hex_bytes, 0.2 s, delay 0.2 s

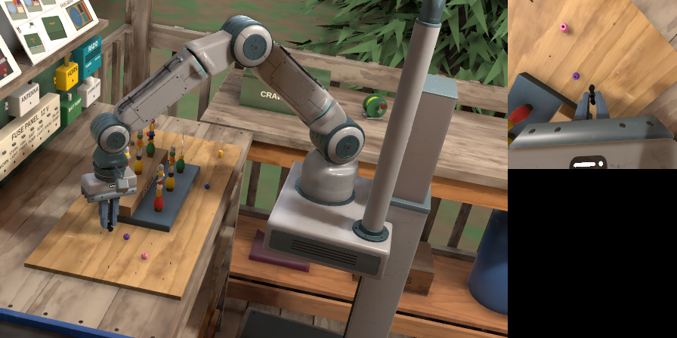R -222 819 1163, 0 100 0, -83 0 -55, 11. Base. Camera 865, 7 48 87, 99 -14 0

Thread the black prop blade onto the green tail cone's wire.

7F66E35F480F7F3920FF4800800800
